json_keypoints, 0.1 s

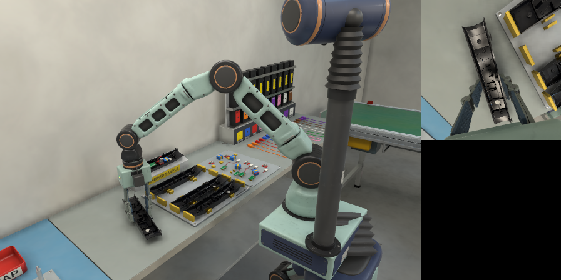R 484 314 833, 0 1 -100, -30 -95 -1, 48. Base. Camera -306 800 1448, 63 -68 -37, -74 -67 -3
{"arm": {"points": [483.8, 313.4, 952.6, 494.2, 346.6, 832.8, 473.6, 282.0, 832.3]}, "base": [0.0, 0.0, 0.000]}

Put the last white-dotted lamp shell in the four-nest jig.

{"arm": {"points": [483.8, 313.3, 982.6, 492.7, 342.0, 862.8, 475.1, 286.6, 862.3]}, "base": [0.1, -0.1, 0.000]}
